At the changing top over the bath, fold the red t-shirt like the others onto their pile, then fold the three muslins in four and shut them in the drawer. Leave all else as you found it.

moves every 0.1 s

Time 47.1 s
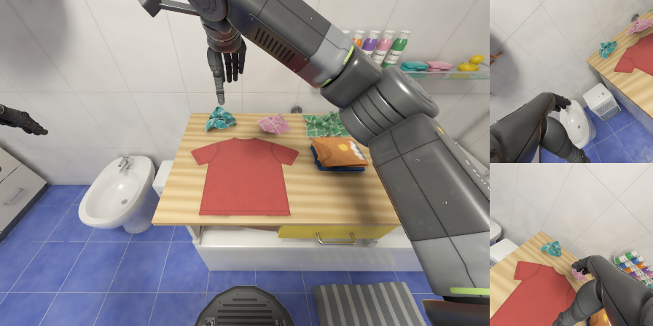C548 R487549357500600500500500600096t515488623i521606624m504606625r487607622l472604602e555536312 L378564319500600501500501400096t515512623i521394624m504394625r487393622l472396602e364560234 E500545

B537505500
B541505501
B535505501
B521503500
hold
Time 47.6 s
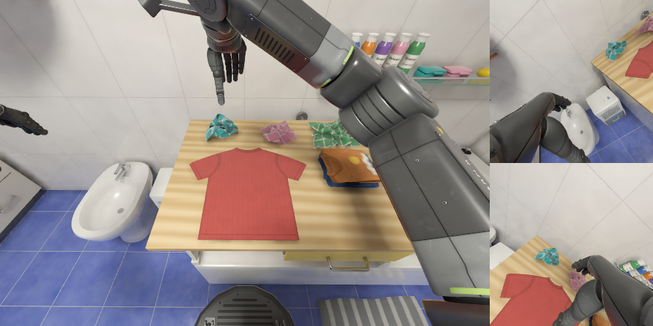C549 R487551356500600499500501600096t515488623i521606624m504606625r487607622l472604602e555536306 L378565318500600499500499400096t515512623i521394624m504394625r487393622l472396602e365560229 E500545

hold
hold
hold
hold
hold
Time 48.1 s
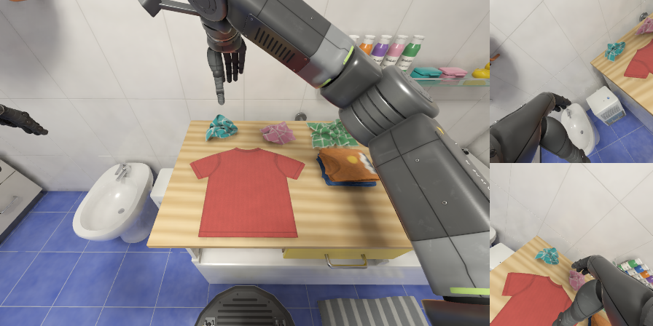C548 R487549357500600500500500600096t515488623i521606624m504606625r487607622l472604602e555536311 L378565319500600500500500400096t515512623i521394624m504394625r487393622l472396602e364560233 E500545

hold
hold
hold
hold
hold
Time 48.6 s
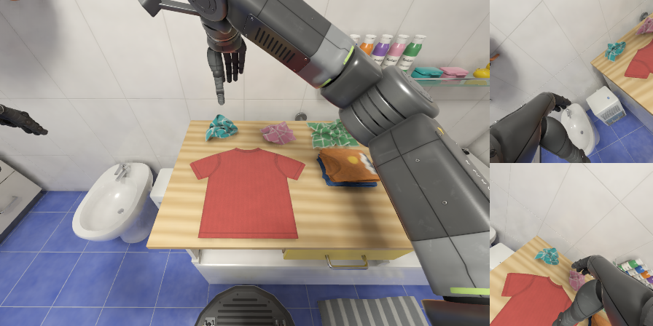C548 R487549357500600500500500600096t515488623i521606624m504606625r487607622l472604602e555536310 L378564319500600500500500400096t515512623i521394624m504394625r487393622l472396602e364560232 E500545

hold
Le501507504
Le502512508
Le502512508
Le502510507
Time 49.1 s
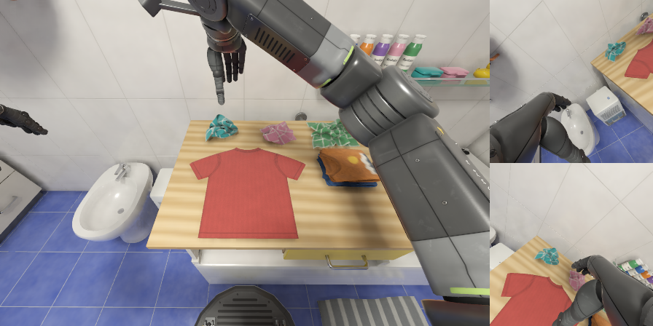C548 R487549357500600500500500600096t515488623i521606624m504606625r487607622l472604602e555536310 L378564319500600500500500400096t515512623i521394624m504394625r487393622l472396602e365563234 E500545

R501499498t500505501i500495501m500494500r500495500l500496502 L502499499t500495501i500505501m500506500r500506500l500504502e502509507
R501500497500499500500t500511501i500489501m500489500r500489500l500492504e503497499 L503499501500501500500t500489501i500511501m500511500r500511500l500508504
R500502495500497500500t500511501i500488501m500488500r500488500l500492504e505495499 L506501502500503500500t500489501i500512501m500512500r500512500l500508504
R500504492500495500500t500513500i500488500m500488500r500488500e506498500 L509502504500505500500t500487500i500512500m500512500r500512500
R499507489500493500500t500512500i500489500m500488500r500488500l501494503e509501500 L514503507500507500500t500488500i500511500m500512500r500512500l501506503
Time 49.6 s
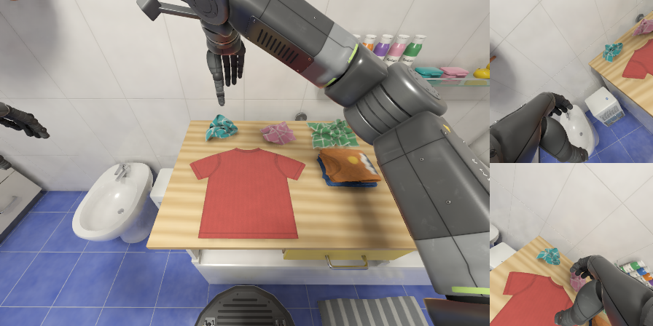C548 R487550355500600500496500600078t515500624i521592626m504594625r488594622l472596606e557534310 L380565320500600500496500400078t515500624i521408626m504407625r488406622l472404606e365564236 E500545

R499509486500491501500t500512500i500489500m500488500r500488500l501491503e513499499 L517504510501509500500t500488500i500511500m500512500r500512500l501509503e499492501
R498511483501489501500t500507500i500494500m500492500r500493500l500490502e515499499 L521504512501511500500t500493500i500506500m500507500r500507500l500510502e499490501
R497516481500487501500t500512500i500495500m500498500r500495500l500491501e514507501 L524509514501513500500t500488500i500505500m500502500r500505500l500509501e499485502
R496518479500485500500t500501500i500498500m500498500r500498500l500498500 L525510515501514499500t500499500i500502500m500502500r500502500l500502500e500491508
R496517479500485500500t500503500i500496500m500496500r500496500l500496500 L525511516501514499500t500497500i500504500m500504500r500504500l500504500e503509518
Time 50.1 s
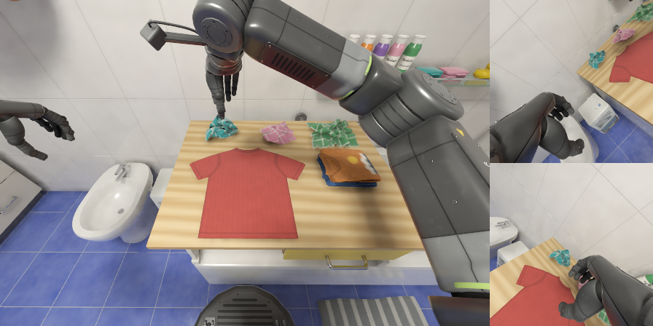C548 R484558347500600500476499597051t515516624i521581626m504583625r488582622l472584609e564537310 L390570326500600500477500403052t515484624i521419626m504417625r488418622l472416609e364557237 E500545

R496519479500485500500t501513498i500491499m500494499 L527512518501515499500t501487498i500509499m500506499
R495520479500485501500t500501500i500498500m500497500 L528513518501515499500t500499500i500502500m500503500
R496521479500485501500 L528515517501515499500
R496521479500485501500 L526516516501515500500
R496521479501485501500 L526515515501515500500
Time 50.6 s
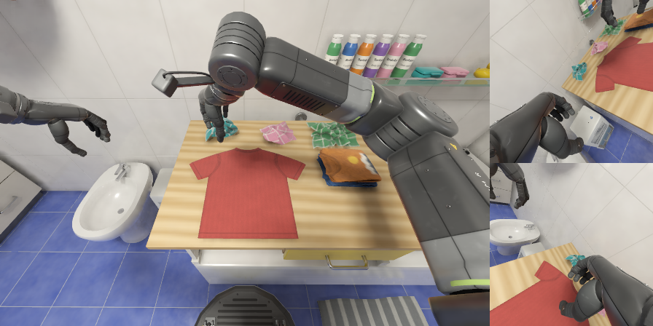C548 R482568337499600501451499587047t515516624i521578626m504578625r488579622l472581609e570546310 L403577335502600501452502413047t515484624i521422626m504421625r488421622l472419609e369569252 E500545

R496522479501485500500e504524500 L526516515501515500500
R495523479500484500500e504524499 L526517515501515500500
R495524480500484501500 L525518515501515499500
R495523481500485501500 L525518515501515499500
R496525480500485500500 L526519515501515500500
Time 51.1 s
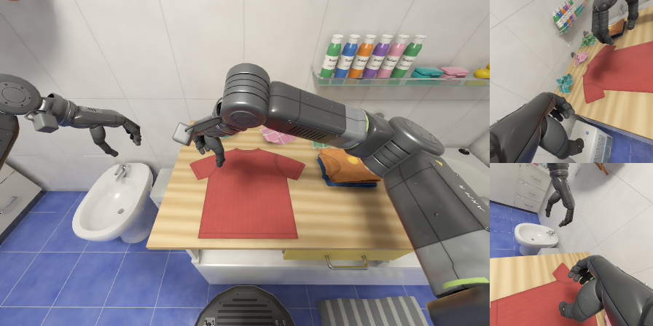C548 R479580328498600502431497572048t515515624i521578626m504578625r488579622l472581609e573558309 L415586343503600502432503427048t515485624i521422626m504421625r488421622l472419609e376577264 E500545

R495525480500485500500 L526519515501515500500
R495525481500485501500 L525519515501515500500
R495525482500485501500 L525520514501515499500
R496525481501484501500 L525520514501515499500
R495526481501484500500 L524520514501515499500
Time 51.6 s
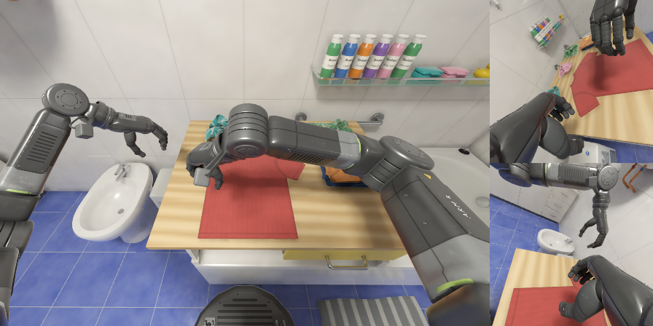C548 R476594317497600501413497549048t515515624i521578626m504578625r488579622l472581609e575567307 L428598352505600502413505450048t515485624i521422626m504421625r488421622l472419609e386583275 E500545

R495526481500485499500 L524521514501515499500
R494527482499485499500 L524522514501515499500
R494529482499485498500 L524525514501515499500
R495530483499485498500 L523526514501515499500
R495530484500485498500 L523526513501514498500
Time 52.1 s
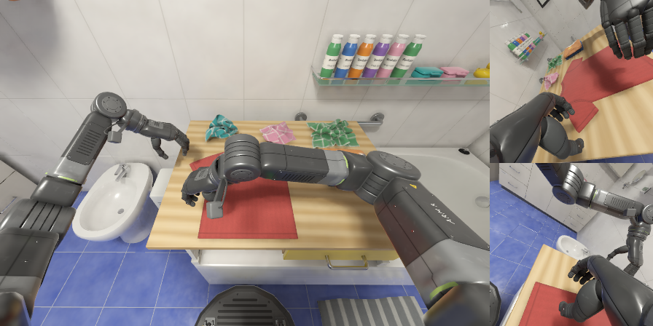C548 R472609308500600500403500523048t515515624i521578626m504578625r488579622l472581609e573575306 L440611360507600501403507475048t515485624i521422626m504421625r488421622l472419609e398587285 E500545

R495528485500487498500 L522525512501513498500
R495525486500488498500 L519523510501512499500
R496521488499490499500e494506499 L515519508501510499500
R497518491499492499500 L512516507501508499500
R498513494500494499500 L510511505501506499500
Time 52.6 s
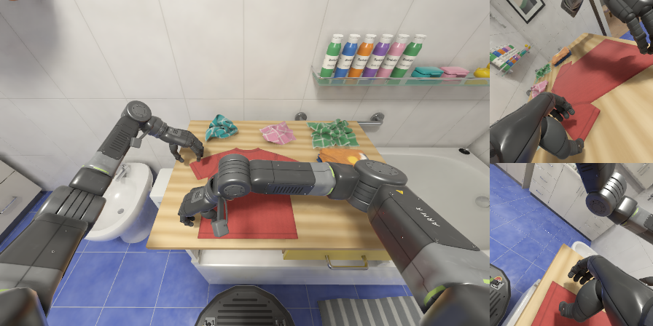C548 R470621302503600500400503505048t515515624i521578626m504578625r488579622l472581609e570580304 L448621365510599500401510494048t515485624i521422626m504421625r488421622l472419609e409587293 E500545

R499508495500496500500 L507507503500504500500
R500503496500498500500 L504503501500502500500
R501501498500499500500
hold
hold
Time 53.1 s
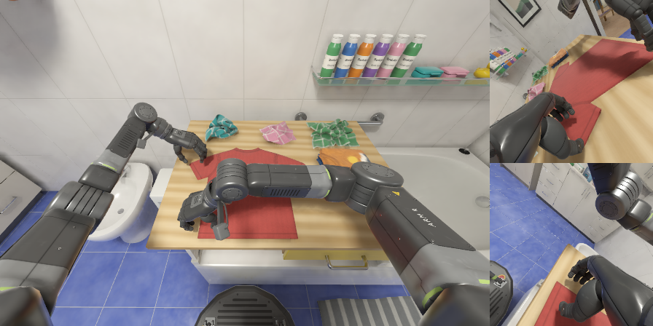C548 R469625301503600500400503499048t515515624i521578626m504578625r488579622l472581609e570581304 L451624366511599500401511499048t515485624i521422626m504421625r488421622l472419609e412587294 E500545

hold
hold
hold
R502498499 L501498498
hold
L501498499
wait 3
R501501498 L501501499
R500505498 L501504499
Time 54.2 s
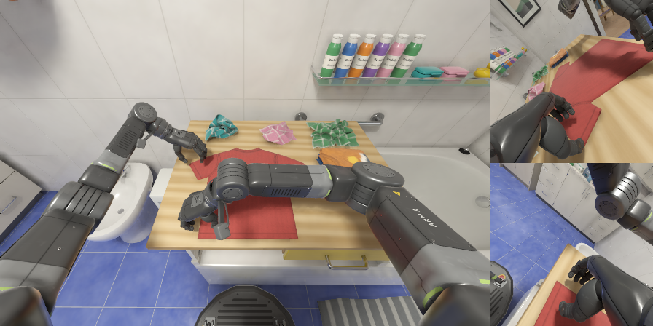C548 R470625301503600500400503499048t515515624i521578626m504578625r488579622l472581609e570581304 L451624366511599500401511499048t515485624i521422626m504421625r488421622l472419609e412587294 E500545

R500508499 L501508499
R501509500 L501509499
R501508500 L501508499
R501506499 L501506499
R501503499 L501503499
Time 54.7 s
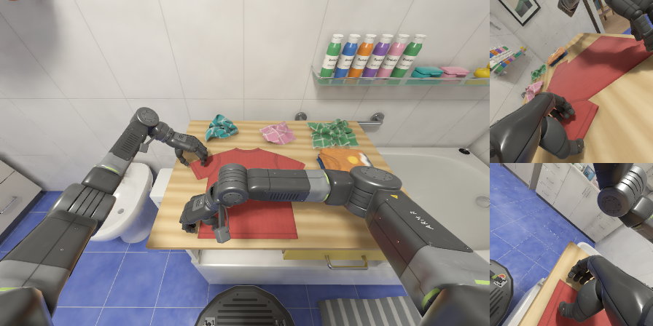C548 R470629301504600500400504499048t515515624i521578626m504578625r488579622l472581609e570583303 L451629366511599500401511499048t515485624i521422626m504421625r488421622l472419609e412588294 E500545

L501501499
hold
hold
hold
R500500499
R500501499 L501500499
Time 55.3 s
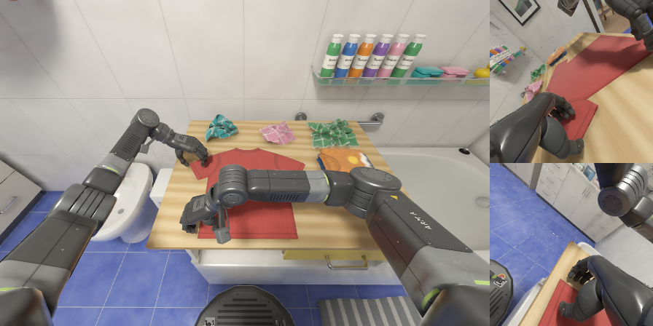C548 R470630301503600500400503499048t515515624i521578626m504578625r488579622l472581609e570584303 L451630366511599500401511499048t515485624i521422626m504421625r488421622l472419609e413588294 E500545

R501502499 L501501499
R501502499 L501502499
R501502499 L501502499
R501501499 L501502499
R501501499 L501501499
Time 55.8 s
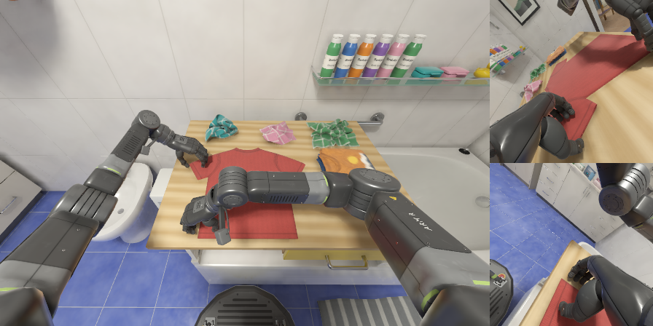C548 R470631301503600500400503499048t515515624i521578626m504578625r488579622l472581609e570584303 L451631366511599500401511499048t515485624i521422626m504421625r488421622l472419609e413589294 E500545

R501502499 L502501499
R501502499 L502501499
R501502499 L501502499
R501502499 L501502499
R501502499
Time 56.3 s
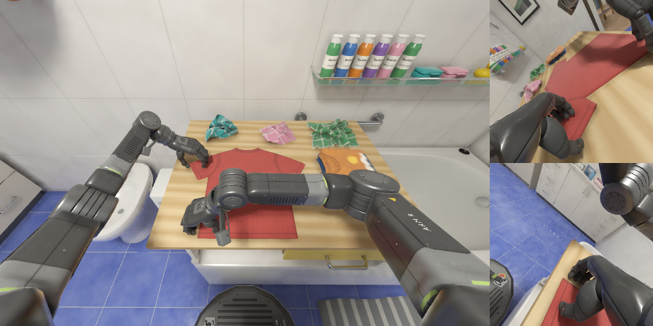C548 R470633301503600500400503499048t515515624i521578626m504578625r488579622l472581609e570585302 L451632366511599500401511499048t515485624i521422626m504421625r488421622l472419609e413589294 E500545

R501502500
R501502500
hold
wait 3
L500502499500500501500
R502502500500500500500 L501502499500500502500
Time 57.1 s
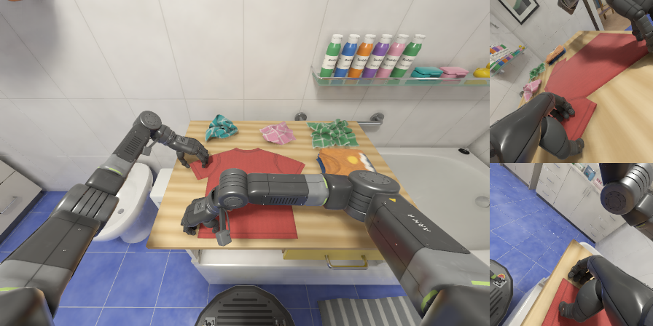C548 R469633301503600500400503499048t515515624i521578625m504578625r488579622l472581609e570586302 L451632367510600500400510499048t515485624i521422626m504421625r488421622l472419609e413589295 E500545

Rm500501500 L501503499500500504500
R502502500501500501500 L501503499500501505500t499501500
L501502499500501505500
R502501500500501501500 L501502498500500505500
R501502499
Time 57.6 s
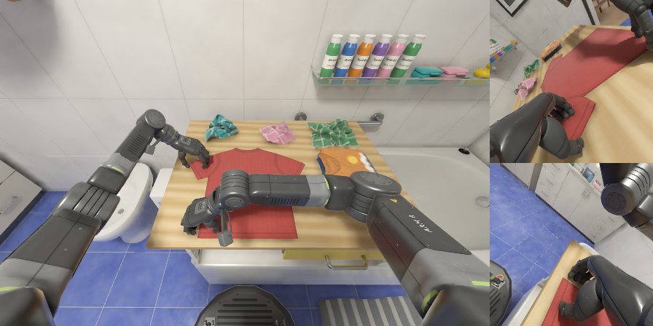C548 R470633301501600500400501499048t515515624i521578626m504579625r488579622l472581609e571586302 L451633367502600500400502500048t515485624i521422625m504422625r488421622l472419609e414588295 E500545

R501502499 L500501498500500502500
L499502499
hold
R501501499
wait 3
R502501499t500505500i500495500m500495500r500495500l500495500 L500502498t500495500i500505500m500505500r500505500l500505500
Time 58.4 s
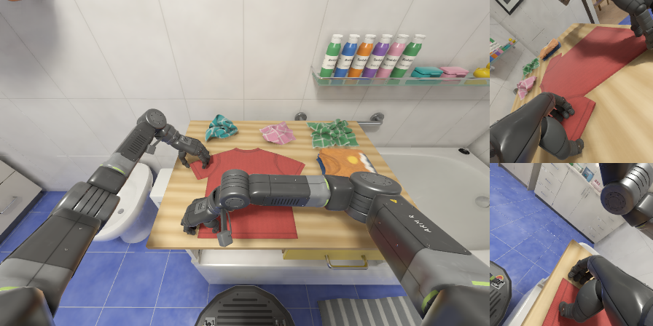C548 R469633301501600500400501500048t515515624i521578626m504579625r488579622l472581609e571586302 L451633367501600500400501500049t515485624i521421625m504421625r488421622l472419609e414588295 E500545

R503501499 L502502498
R504501500i500495500m500495500r500495500l500495500 L502502498i500505500r500505500l500505500
R504502499t500505500i500494500m500495500r500495500l500495500 L502502499t500496500i500505500m500505500r500505500l500505500
R504501499t500504500i500494500m500495500r500495500l500495500 L502502499t500496500i500505500m500505500r500505500l500505500
R504501499t500504500i500494500m500495500r500495500l500495500 L503502499t500496500i500505500r500505500l500505500
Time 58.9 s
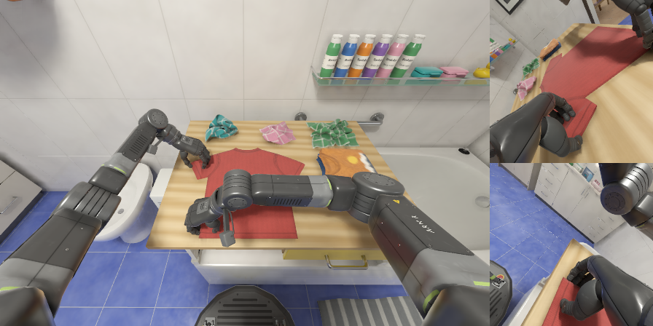C548 R471633301501600500400501500034t515521624i521569626m504570625r488571622l472572609e572586302 L453633367501600500400501500035t515478624i521428625m504429625r488430622l472428609e414588295 E500545

R504502500t500504500i500494500m500495500r500495500l500495500 L502503498t500496500i500505500m500505500r500505500l500505500
R504502499t500504500i500494500m500495500r500495500l500495500 L502503498t500496500i500505500m500505500r500505500l500505500
R504502499t500504500i500494500m500495500r500495500l500495500 L502502499t500496500i500505500r500505500l500505500
R504502499t500504500i500494500m500495500r500495500l500495500 L502502499t500495500i500506500m500505500r500505500l500505500
R504501500t500504500i500494500m500495500r500495500l500495500 L502503499t500495500i500505500m500505500r500505500l500505500
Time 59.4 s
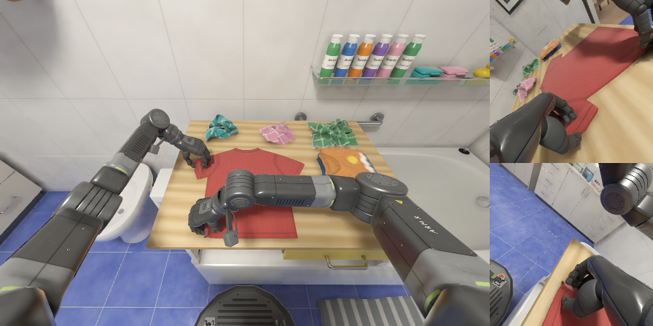C548 R472633301501600500400501500020t515526624i521561626m504563625r488563622l472565609e573586301 L454632367501600500400501500023t515473624i521434626m504435625r488437622l472435609e415589295 E500545

R504502500t500504500i500494500m500495500r500495500l500495500 L503503498t500495500i500506500r500505500l500505500
R504502499t500504500i500494499m500495500r500495500l500495500 L502502498t500495500i500506500m500505500r500505500l500505500
R504502499t500504500i500493499m500495500r500494500l500495500 L502502498t500495500i500505500m500505500r500505500l501505500
R504502499t500504501i500494500m500495500r500494500l501495500 L502503499t500495500i500506500r500505500l501506500
R504501499t500503500m500495500r500494500l501494500 L503503499t500495500i500506500m500505500r500505500l500505500
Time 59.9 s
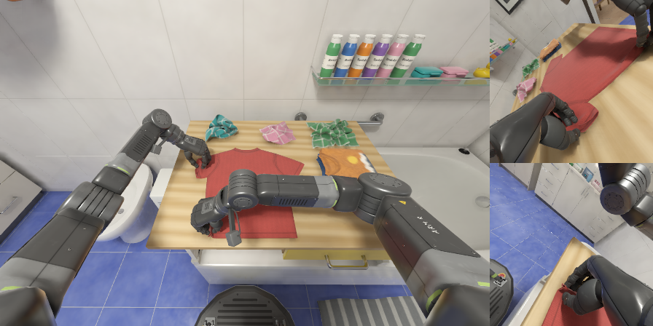C548 R474633301501600500400501500007t515532624i521553626m504556625r488556622l472558609e575586301 L455633367501600500400501500010t515466625i521441626m504441625r488444622l473442609e416589296 E500545

R504502499t500504500i500494499m500495500r500494500l500495500 L502503499t500495500i500506500m500505500r500505500l500505500
R504502499t500505500m500494500r500494500l500495500 L502503498t500494499i500506499m500505500r500506500l500505500
Rm500494499r500495499l500495500 L501502498t500494499i500507499m500505500r500506500l500505500
R503502499t500505500i500498499m500494499 Lt500494500i500506499m500505500l500504500
Rt500509497i499493497m500496498 Lt500497500i500506499m500505500
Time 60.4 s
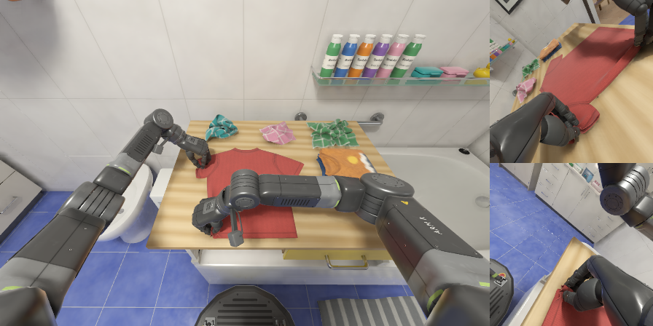C548 R475633301501600500400501500001t515535625i521551626m504551627r487548621l472550609e576586301 L457632367500600500400500500000t515463626i521448626m504448626r488452622l472450609e416589296 E500545

Rt502525490i498484493m501492495r500499500 L499503499t500498499i500500499m500506499
Rt505539480i497477489m501487493 L499503499t500488496i499506498m500503498
Rt506543477i497475487m501486493 Lt502472489i498513495m500506497
Rm500486492 L499502499t505458479i498520490m501509494
Lt506455475i498523488m501511494
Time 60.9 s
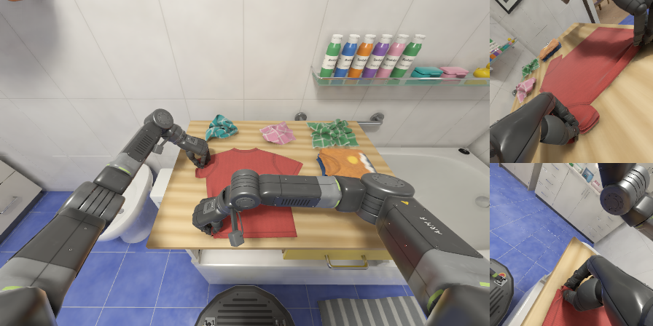C548 R475633301501600500400501500000t515536625i521550625m505551626r487547622l472549609e576586301 L457632367500600500400500500000t515461625i520450626m505449625r488453622l472451609e416589296 E500545

hold
hold
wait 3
R502500499500500501500 L501499498
R503497499501499502500 L503496498
R505493499501499504500 L505490499t506458475
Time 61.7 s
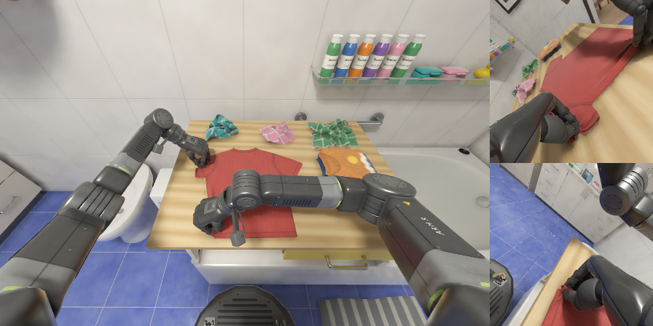C548 R476632301500600500400500499000t515537624i522550626m504549625r487547622l472549609e578586300 L457632366500600500400500500000t515459625i521451625m505448626r488453622l472451609e416589296 E500545

R506489499500500506500 L508484499
R507488499500500507500 L510481498
R507489499500500507500 L512481498
R506491499500500507500 L513482499500499501500
R506493499500500507500 L514484500499499502500
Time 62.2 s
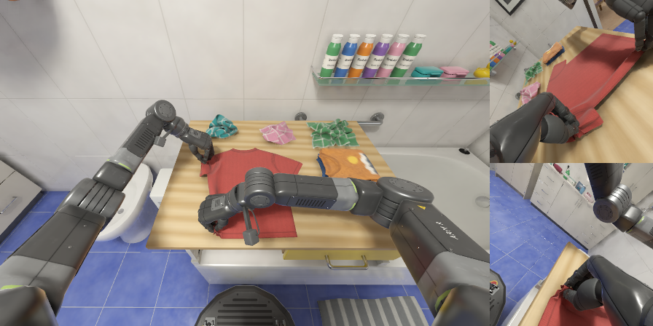C548 R478627301488599500401488499000t515538624i522550626m504549625r487547622l472549609e585586297 L462624366499600500400499499000t515459625i521451625m505448626r488453622l472451609e417587297 E500545

R506494499500500507500 L515486499499499503500
R506494499500500507500 L517487499500499504500
R506495499500500507500 L518487499500499505500
R506496499500500507500 L519488499500499506500
R505497499500500507500 L520489499500499506500
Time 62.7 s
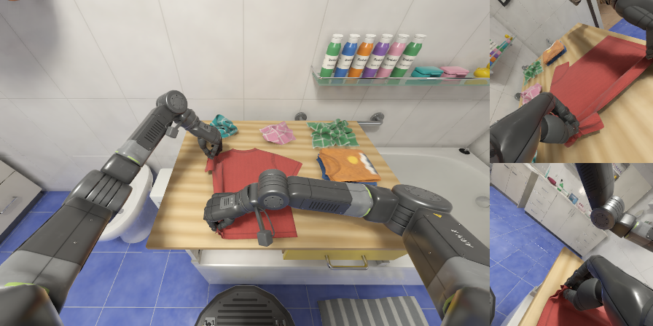C548 R480625301476597500403476499000t515538624i522551626m504549625r487547622l472549609e592588293 L470618366492600499400492497000t515459625i521451625m505448626r488453622l472451609e421584300 E500545

R504497499500500506500 L519492499500499505500
R503498499500500505500 L515494499500499503500
L509496499500499502500
L504498499
R500500499
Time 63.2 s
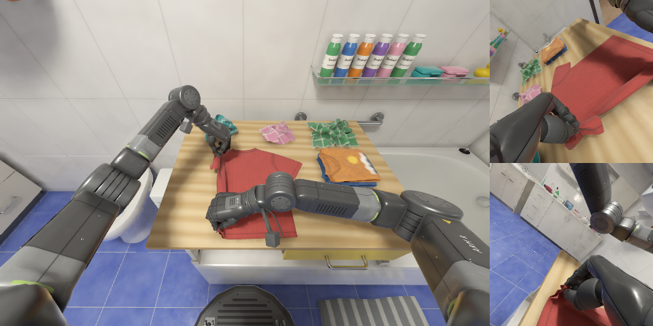C548 R481624301469595500405469499000t515538624i522551626m504549625r487547622l472549609e595589290 L476615366486599499401486496000t515459625i521451625m505448626r488453622l472451609e426582302 E500545

hold
L500499499
hold
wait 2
L499499499
R499499499
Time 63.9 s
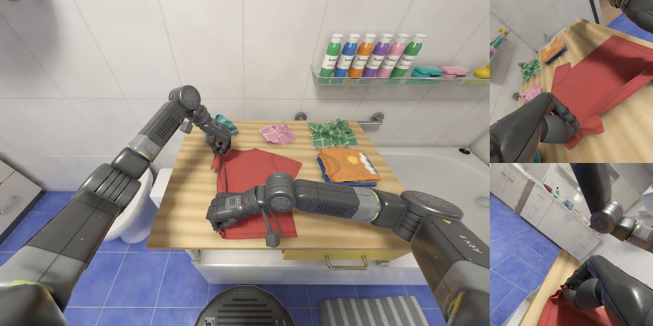C548 R481625301470595500405470499000t515538624i522551626m504549625r487547622l472549609e595589290 L476615366486599499401486496000t515459625i521451625m505448626r488453622l472451609e426582302 E500545

hold
hold
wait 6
R501499499500500501500 L503499499500500501500
R502499498500500502500 L506499499
R504499498500500503500 L512500499500499503500
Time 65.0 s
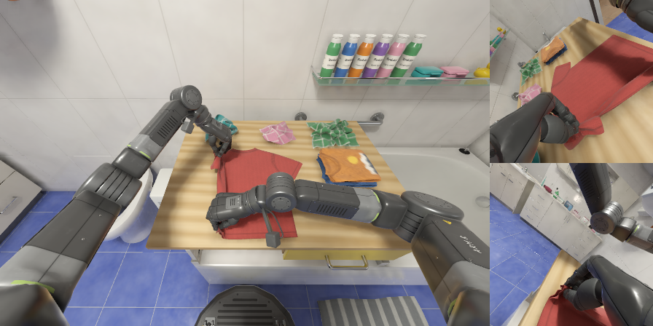C548 R481624301468595500405468499000t515538624i522551626m504549625r487547622l472549609e596589290 L477615366485599499401485496000t515459625i521451625m505448626r488453622l472451609e427582303 E500545

R505499499500500504500 L516500499501499504500
R506499499500500505500 L520500499501499505500
R507499499500500506500 L521501500500498505500
R507500499499500506500 L521502500500498505500
R508500499499500506500 L521504499500498505500
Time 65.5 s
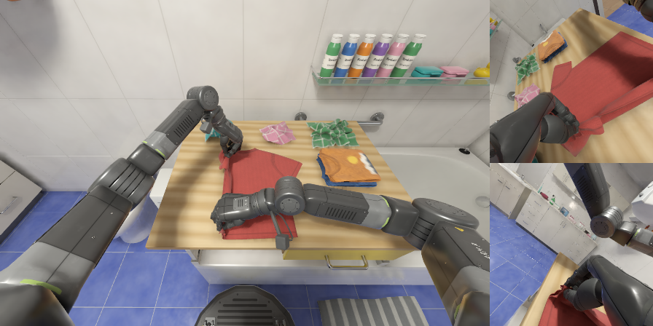C548 R484624301460592500408460499000t515538624i522551626m504549625r487547622l472549609e600590286 L486617367477597498403477493000t515459625i521451625m505448626r488453622l472451609e434580305 E500545

R507499499500500506500 L520504499500498505500
R508499499500500506500 L520504499500498505500
R508501499500499506500 L518505500500498505500
R508502500500500506500 L518508499500498504500
R507504499500500506500 L517510499500498504500
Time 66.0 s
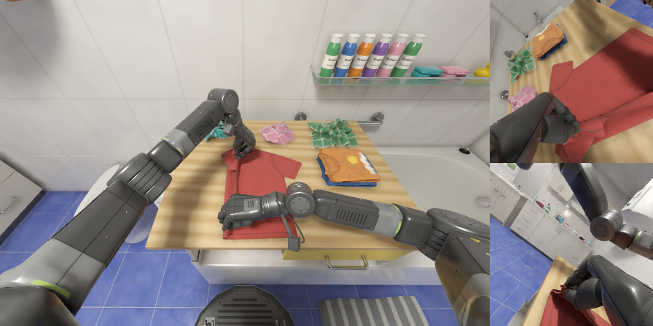C548 R487625301450587499413450499000t515538624i522551626m504549625r487547622l472549609e605592280 L495620367469595496406469490000t515458625i521451625m505448626r488453622l472451609e444578306 E500545

R508505499500500506500 L517511499500498504500
R508506499500500505500 L516511499500498504500e518492502
R508506499500500505500 L514511499500498503500e515491502
R505504499 L508508500500499502500e510492501
R502502499500500502500 L505505499e507495501
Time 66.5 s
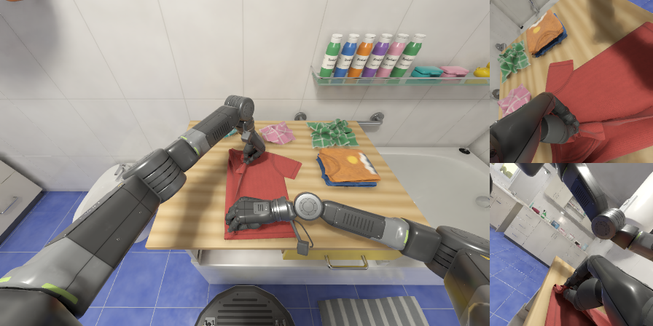C548 R491627301443582499418443499000t515538624i522551626m504549625r487547622l472549609e608596273 L502625367463593495408463487000t515458625i521451625m505448626r488453622l472451609e453574307 E500545

R500501499 L501502499501500501500
hold
L499499499
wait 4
R498499499
hold
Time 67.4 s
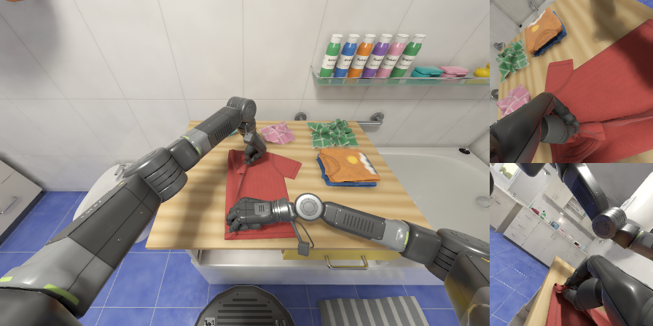C548 R492628301442582499418442499000t515538624i522551626m504549625r487547622l472549609e608597272 L503627367462592495409462487000t515458625i521451625m505448626r488453622l472451609e453574307 E500545

hold
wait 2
R498499499 L497499499
R496500499 L495500499499499499500
R494501499e497499505 L493501499e493498502
R493501499 L491502499e491497502
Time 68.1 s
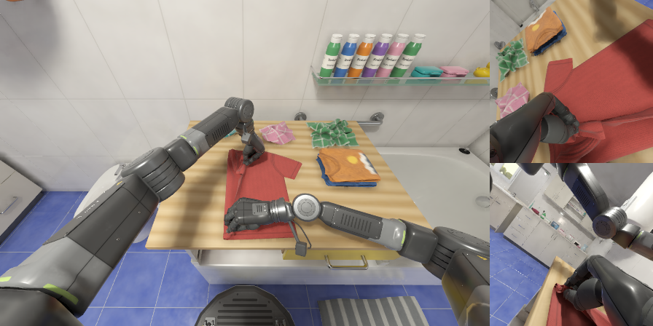C548 R490628301442582499418442499000t515538624i522551626m504549625r487547622l472549609e608597273 L502627367463593494408462486000t515458625i521451625m505448626r488453622l472451609e452574307 E500545

R493501499 L491501500
R493501498 L492501499
R494501498 L492501499
R495500499 L493501499
hold
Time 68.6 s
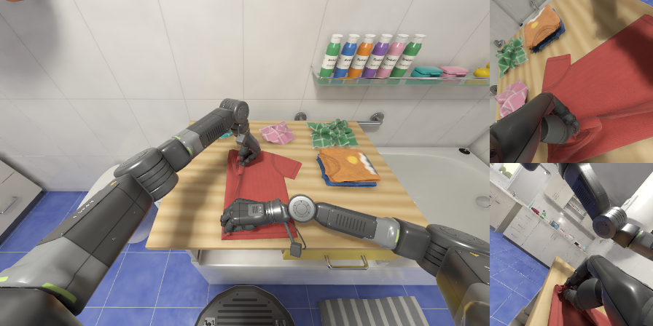C548 R487629301442582499418442499000t515538624i522551626m504549625r487547622l472549609e606597275 L498628367463593494408463486000t515458625i521451625m505448626r488453622l472451609e448574307 E500545

hold
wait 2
Rt505536481i497478489m501491495r500502500l500501500 Lt505463479i498519490m500511494r500498500l500498500
Rt502518492i499496498m500502498r500509501l499505500 Lt503482491i499504497m499500497r499492500l499493500
Rt500497499i499510500m500515501r499516501l498515501 Lt501506498i501487500m499489499r499483500l499482501
Rt500488500i499515500m501514500r500520501l499516500 Lt501516500i501482500m500487499r500485500l500482500
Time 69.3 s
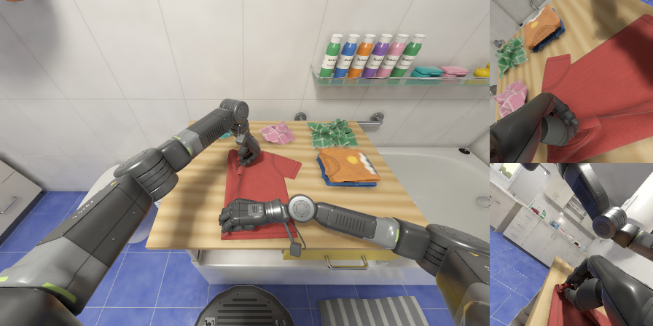C548 R487629301442582499418442499002t515539623i521556626m503557625r487558622l471558610e606598275 L498628367463593494408462486000t515457622i521446625m504442625r487442622l471440610e448574307 E500545

Rt500484501i499518499m501516500r500513500 Lt501520501i500482500m501486500r501491499
Rt500487501i500511499m500509500l501507499 Lt500514502i499489501m500492501r501493500l501494499
Rt500495500i500503499m500504500r500501499l501505500 Lt500505501i499497501m500497501
Rt500500501 Li500501500
Rt500501500i500498500l501502500 Lt500499500m500501500
hold
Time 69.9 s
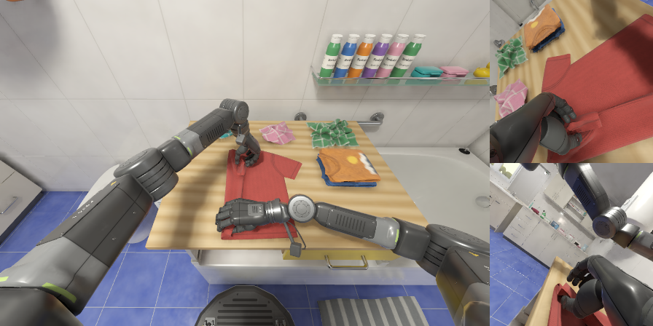C548 R487629301442582499418442499026t515526624i521568625m504568625r487568622l473570609e606597275 L498628367463593494408462486027t515474625i521433625m504432625r488432622l472430609e448574307 E500545

hold
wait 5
R501496498 L500496499
R503492498 L501493499
R508486499501500499500 L504488498
R512482499 L505485498
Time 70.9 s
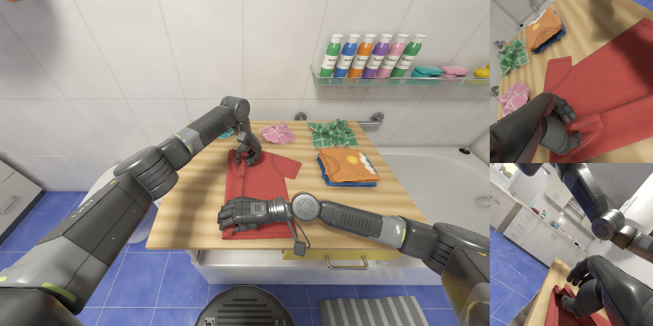C548 R490626301443582500418443499026t515526624i521568625m504568625r487568622l473570609e608596275 L499625367463593494408462486027t515474625i521433625m504432625r488432622l472430609e448573308 E500545

R515480500501501497500 L505482498500500499500
R516479500500502495500 L503481497500500498500
R517479502500503493500 L500481496501499496500
R517480503499502492500 L498482495501499494500
R518480506499502492500 L496483494501499494500
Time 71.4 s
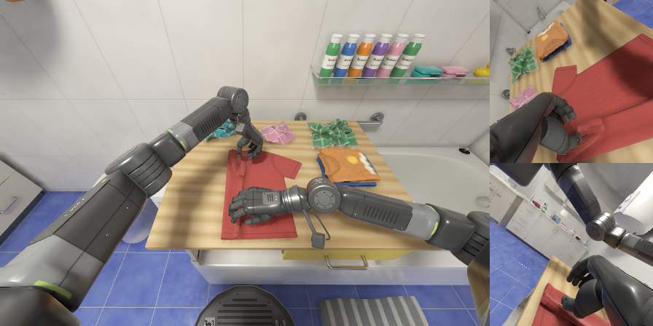C548 R498617302450587502413450502026t515526624i521567625m504568625r487568622l473570609e615585275 L501617366468594495407467485027t515474625i521433625m504432625r488432622l472430609e445572308 E500545

R518481507500502493500 L497484493501499494500
R520483508500502493500e511478499 L497484492501499493500
R521483509500502493500 L496484491501499493500
R520485511500502493500 L495484490501499494500
R519487511500502494500 L494487490501499494500
